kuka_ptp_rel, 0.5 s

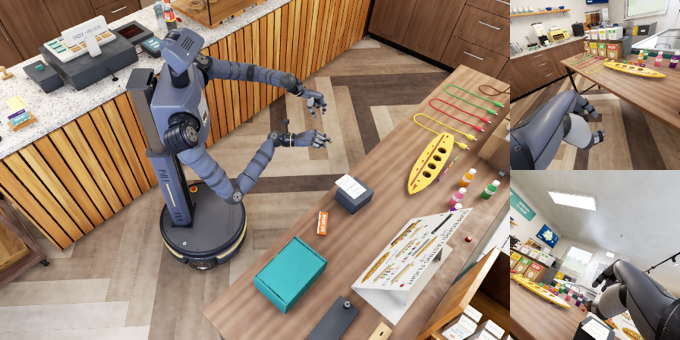R joints 31 14 -49 102 -56 -64 79, 651 -82 192, 88 -9 -46, 44 -20 87, 14, tips 15 26 124, 15 67 125, 7 44 74, -10 42 64, -22 40 58. L joints 55 33 -49 106 27 -80 83, 639 119 182, 29 -39 -88, -91 -41 -12, 14, tips 15 -26 124, 15 -67 126, 7 -44 74, -10 -40 66, -21 -39 60. Torso joints 684. Base. Camera 395 -1155 1349, -3 62 -78, 100 3 -2

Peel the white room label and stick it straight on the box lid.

R: PTP_REL {A1 4.64, A2 -12.58, A3 1.40, A4 -19.47, A5 -14.04, A6 -18.89, A7 1.11}
R: GRIP(14.7)
R: SET_ring({ring_x 0.0, ring_y -1.0, ring_z 0.9})
R: SET_little({little_x 0.6, little_y -0.8, little_z 1.5})
L: GRIP(14.2)
